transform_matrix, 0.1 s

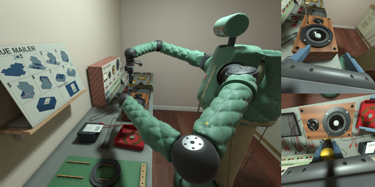R 723 -81 1110, 0 -1 -100, -15 99 -1, 29. L 640 103 985, -18 -83 -53, -98 22 0, 110. Base. Camera 495 952 1443, 13 -91 -40, -99 -14 1
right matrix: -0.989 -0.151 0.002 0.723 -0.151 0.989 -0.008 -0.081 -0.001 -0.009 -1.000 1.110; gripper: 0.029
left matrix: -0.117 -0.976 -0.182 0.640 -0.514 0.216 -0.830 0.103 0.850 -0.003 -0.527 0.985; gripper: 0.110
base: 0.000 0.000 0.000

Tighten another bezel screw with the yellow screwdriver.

right matrix: -0.814 -0.582 0.005 0.724 -0.582 0.814 -0.002 -0.082 -0.003 -0.005 -1.000 1.109; gripper: 0.019
left matrix: -0.117 -0.976 -0.183 0.640 -0.514 0.217 -0.830 0.103 0.850 -0.003 -0.527 0.984
